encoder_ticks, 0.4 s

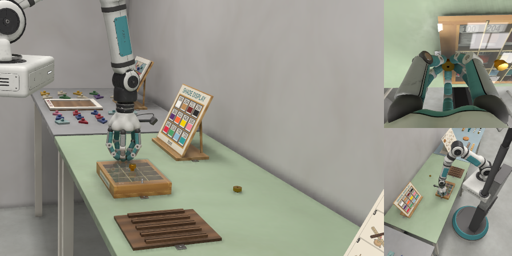R joints -41 48 119 0 13 167, 378 274 917, 0 0 -100, -59 -81 0, 21, tips 0 -19 146, 18 -6 146, 12 15 147, -11 15 146, -18 -5 147. Torso joints 878. Base. Camera 515 -1425 1394, 5 98 -21, 100 -4 6
1586,2591,3401,2049,2201,3944,21,0,-19,146,18,-6,146,12,15,147,-11,15,146,-18,-5,147,878,0,0,2048

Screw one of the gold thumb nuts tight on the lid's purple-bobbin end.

1585,2590,3404,2036,2196,3927,21,0,-20,146,19,-6,146,13,15,147,-11,16,146,-19,-5,147,878,0,0,2048
